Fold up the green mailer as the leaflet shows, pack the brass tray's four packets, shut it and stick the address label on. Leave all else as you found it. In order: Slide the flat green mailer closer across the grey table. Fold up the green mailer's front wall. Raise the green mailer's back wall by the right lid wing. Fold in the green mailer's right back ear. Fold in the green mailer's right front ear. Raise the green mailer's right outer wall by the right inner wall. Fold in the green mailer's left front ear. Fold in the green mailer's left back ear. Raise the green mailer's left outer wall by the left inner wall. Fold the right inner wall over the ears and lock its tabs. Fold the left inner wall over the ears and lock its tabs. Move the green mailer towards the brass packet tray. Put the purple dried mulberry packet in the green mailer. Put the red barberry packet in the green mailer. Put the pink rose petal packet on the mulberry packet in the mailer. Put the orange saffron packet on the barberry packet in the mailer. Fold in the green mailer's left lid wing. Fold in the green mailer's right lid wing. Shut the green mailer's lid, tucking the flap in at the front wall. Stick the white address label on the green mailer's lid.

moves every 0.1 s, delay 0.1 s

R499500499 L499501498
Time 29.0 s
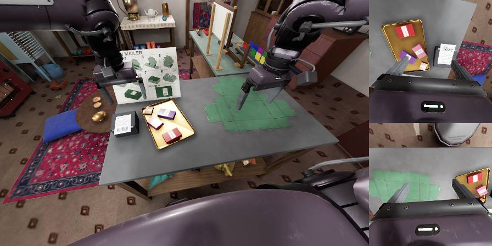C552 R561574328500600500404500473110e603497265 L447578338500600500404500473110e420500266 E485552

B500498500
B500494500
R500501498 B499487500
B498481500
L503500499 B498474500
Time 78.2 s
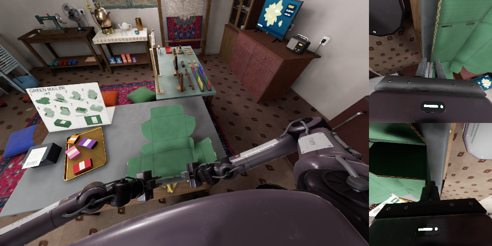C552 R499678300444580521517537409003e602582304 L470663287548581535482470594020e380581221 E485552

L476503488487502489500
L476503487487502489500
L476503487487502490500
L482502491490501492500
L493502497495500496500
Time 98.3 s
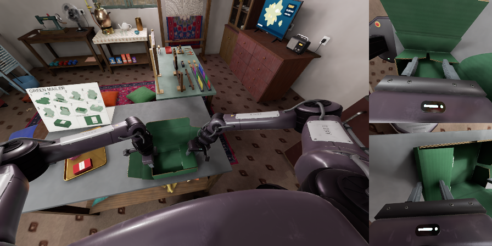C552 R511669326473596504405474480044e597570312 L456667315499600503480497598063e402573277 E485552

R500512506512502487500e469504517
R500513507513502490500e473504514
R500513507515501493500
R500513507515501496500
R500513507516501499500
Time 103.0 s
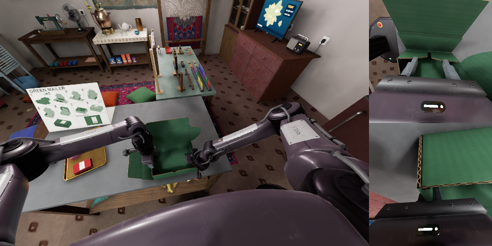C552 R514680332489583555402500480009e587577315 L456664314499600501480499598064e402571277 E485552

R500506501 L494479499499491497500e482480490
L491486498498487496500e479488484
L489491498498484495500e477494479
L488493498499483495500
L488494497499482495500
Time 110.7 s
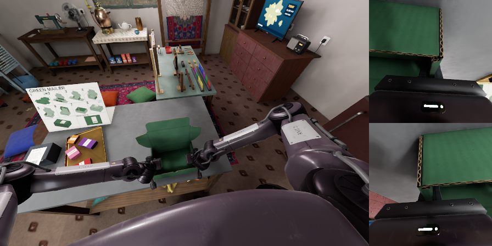C552 R514680332489583554402500480009e588577315 L455678319488581557402501479009e396582265 E485552

hold
L504505501
L504508501499499499500
L504512501
L505515501
L505518501
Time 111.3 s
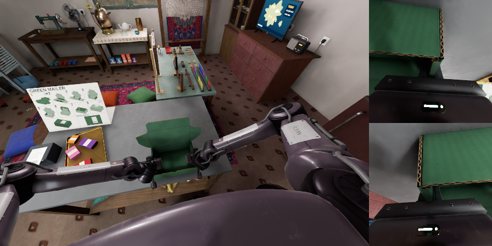C552 R514681332489583554402501480009e588577315 L455679320488581557402500478010e396583266 E485552

L505520500498500499506
hold
hold
L505515501500499499500
hold
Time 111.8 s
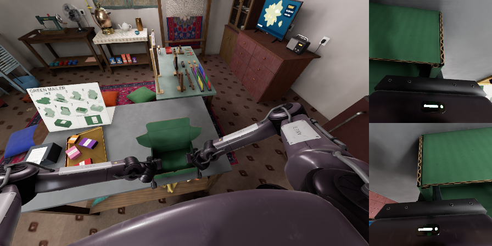C552 R514681332489583554402501480009e588577315 L455680320488582555402500479010e397584266 E485552

hold
hold
hold
hold
R499502501501500501490 L505513501501499500519
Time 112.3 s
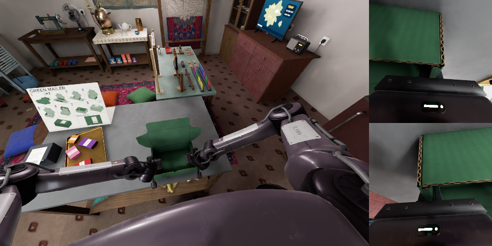C552 R514681332489583554402501480009e588577315 L455681320488583555402500479010e397584266 E485552

R499502501502499502500
R499501502503499502500
hold
L506510500
L506497493
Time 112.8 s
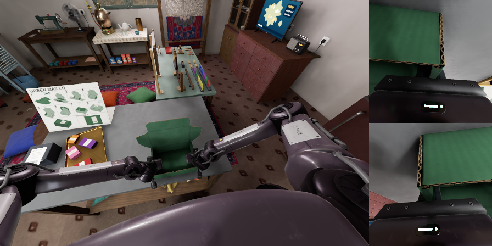C552 R514680332489583554402500480009e588577315 L456681319489583554402501479029e397584265 E485552

R499499502 L508480484e488490493
R500493502 L507467481e484489488
R501488501 L505463481502499500500e482491481
R501492501 L502466481499500498500e480494475
L500470485497501495500e480491474
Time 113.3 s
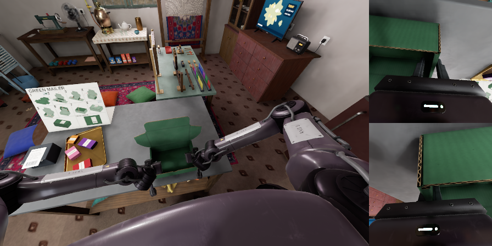C552 R514676332488582556402500479009e589575315 L458665308490583555402502478029e391583257 E485552

R501502501 L497478490494501490500
L495484494492501487500
L494486495491501485500
R501503500500499501500 L495487495491501486500
L497492498494501491500
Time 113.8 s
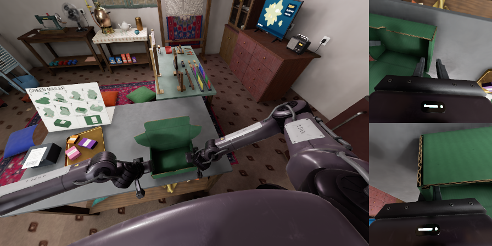C552 R514676332487582556402500478009e590575315 L455654303511590543405522479029e381574245 E485552

R502502501 L500499500
hold
hold
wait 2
R501503500
hold
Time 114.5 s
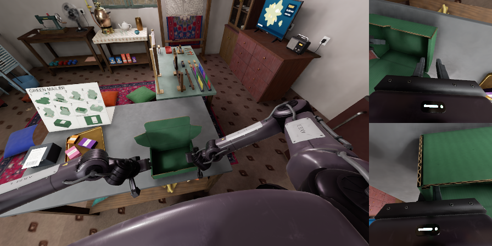C552 R514676332487581556402499478009e590574315 L455654303514590541405525479029e380573243 E485552

R501503500
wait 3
R501500501e497501500 L501499502
R501494501e497495500 L501493502e496487491
R502488501e497489500 L501487501e496481491
R502487500e497488500 L501486501e496480491
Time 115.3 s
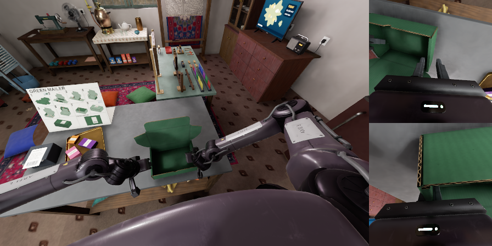C552 R514676332487581557402500478009e590573315 L455654303514590541405525479029e380572243 E485552

R502492500e497493500 L501491501e496485491
R501499501
L501502502
hold
hold
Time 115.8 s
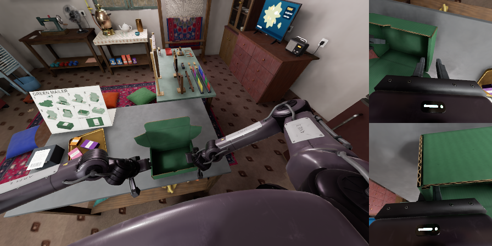C552 R514676332487581556402500478009e589574315 L455654303514590541405525479029e380573243 E485552

hold
B500502498
B498508492
B496517484
B494526475
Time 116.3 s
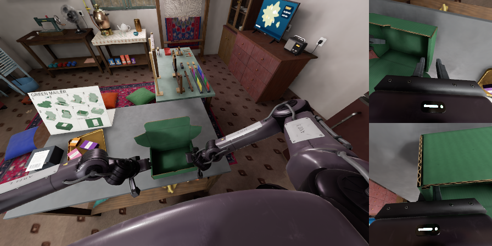C552 R513676331487582556402499478009e589574315 L454654303514590541405524479029e380573242 E485552

B493534467
B492541459
B491547453
L502501502 B490553448
B490557445
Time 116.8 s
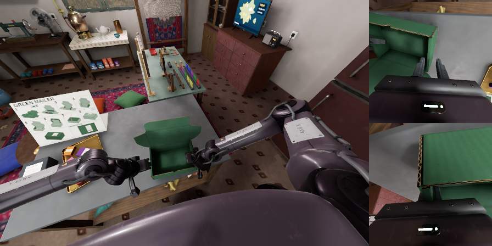C552 R513676331487582556402499478009e588574314 L454654302514590541405524479029e379573242 E485552

B490559442
B489561439
B489562438
B490562439
B490558442
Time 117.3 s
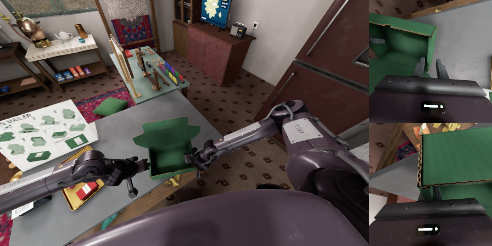C553 R511676329487582556402500478009e586575310 L452654300514590541406525478029e377571236 E485552

B489555447
B489550452
B491543457
B493536463
B495528471
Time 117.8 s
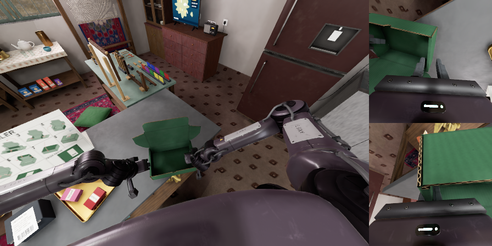C552 R512676330487582556402500478009e587575313 L453653302514590541406525478029e378572239 E485552

B496520479
B497512488
hold
hold
hold
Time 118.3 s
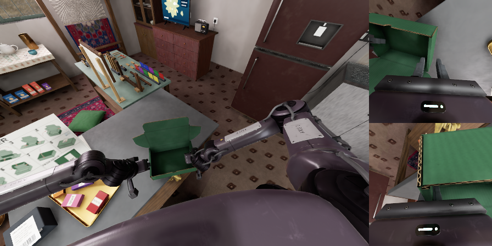C552 R512676330487582556402500478009e587574313 L453653301514590541405525479029e377572239 E485552

hold
hold
hold
E504501
E524503
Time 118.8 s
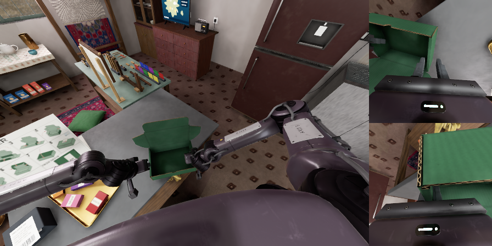C552 R512676329487582556402499478009e587574312 L453653301514590541405525479029e377572239 E485552

E555507
E586511
E605513
E605513
E585510
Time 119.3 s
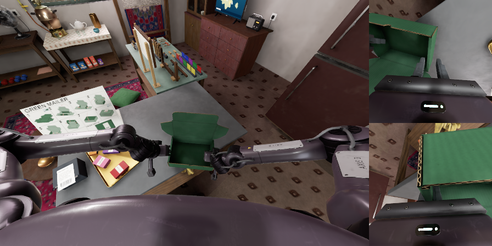C555 R552675317512582557402499521009e613573270 L486652316530590531405525520029e392571290 E510555

E552506
hold
hold
hold
hold
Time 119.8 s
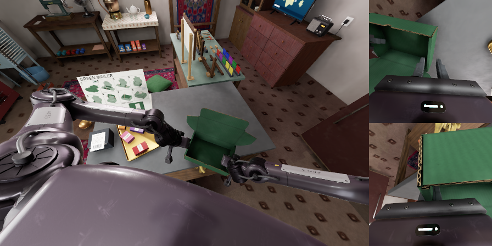C557 R567674307522582554408499538009e618573250 L502652317535590526410525537029e404570309 E520556

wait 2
L480501508500501500540
R499501501500499500500 L461502516501503501540
R491502510500494500500 L457503518501507502540
R482504520501489500500 L464505516501511503538
R479506527500486500500 L469507517502514503500
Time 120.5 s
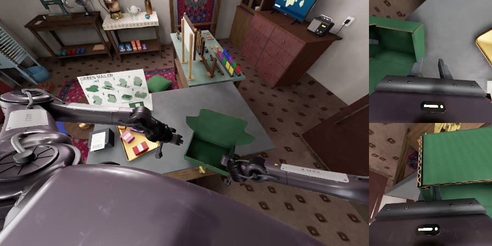C556 R565675310519582555405500532009e616573254 L488652324535591524413522544054e392563299 E520556

R478507528500484501500e486496522 L471507516503516504500
R478506528500484501500e485495523 L471507515503516505500
R477505528500484500500e484497521 L471507515503516505500
R477506527500484500500e484499519 L470507515503517505500
R477505527501485501500e486503514 L470507515503517504500
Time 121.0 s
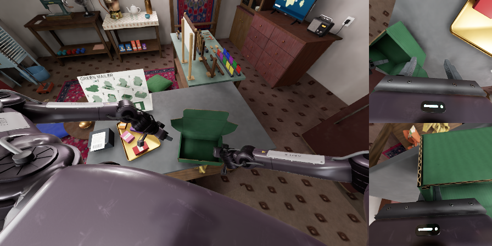C557 R552678326502582557400501503009e608572265 L471656333534592518428513569071e386558292 E520556

R478506527500485501500e487508509 L471508515503517504500
R480506525500485501500 L471507515503516505500
R486510516500490501500 L471507515503516505500
R493512507501495501500 L471507516502517505500
R498508501 L471506516503517505500
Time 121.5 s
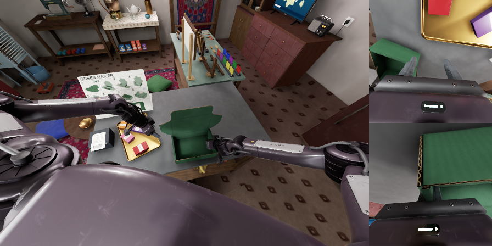C557 R542683338488582556402500479009e601576269 L455660341531594512453504588071e385557290 E520556

R501503499500500500500 L471506515503516505500
R501501499 L470507515503516505500
L471507516503517505500
L471507516503517505500
L471507516503517505500
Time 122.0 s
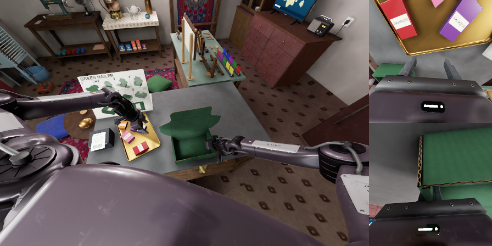C557 R542684338488582556402500478009e601576269 L438663351526596507484497599071e386558292 E520556

L470507515503516505500
L470506515503516504500
L470506516502517504500e509501513
L472506515502516505500
L484503510502510503500
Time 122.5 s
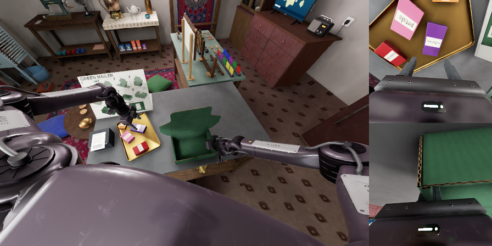C557 R542684338488582556402500478009e601576269 L421667360520598505516492598071e390559297 E520556

L495502501
L500500498501500501500
hold
hold
hold
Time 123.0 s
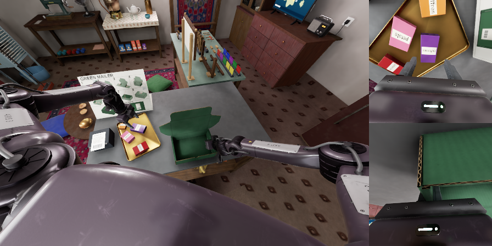C557 R542684338488582556402500478009e601576269 L419667361518598505521491597071e390559297 E520556

hold
L501500498
L501499497
hold
hold
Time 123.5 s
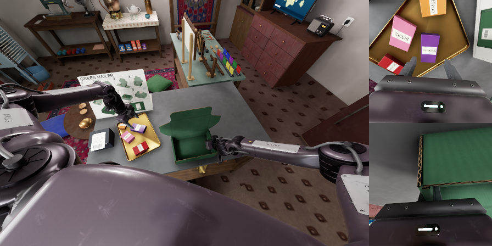C557 R542684338488582556402500478009e601576269 L419667361518598505521491597071e390558296 E520556

hold
L500516498496501500500
L500532498493501501500
L501534499494501501500
L501528499497501501500
L500524498
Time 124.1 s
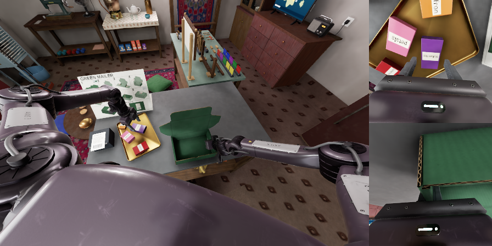C557 R542684338488582555402500478009e601576269 L419679361517598497523499597071e398566304 E520556

L500521497
L500513498
L500504499
hold
hold
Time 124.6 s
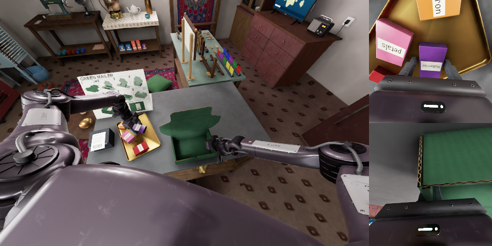C557 R542684338488582556402500478009e601576269 L419686361517598496523500597071e400569306 E520556

hold
hold
L501500499500500500497
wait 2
L500501499500500500497
hold
L500500498500500500497
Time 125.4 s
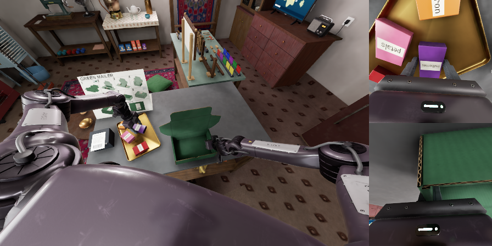C557 R541684338488582556402500478009e601576269 L419687361517598496523500597065e401569306 E520556

hold
L501500499500500500497
L501500499
L501500499500500500497
hold
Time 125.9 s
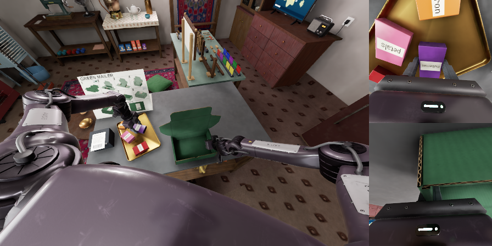C557 R541684338488582556402500478009e601576269 L419686361517598496523500597056e401569306 E520556

L500500499500500500497
hold
hold
L501500498
hold
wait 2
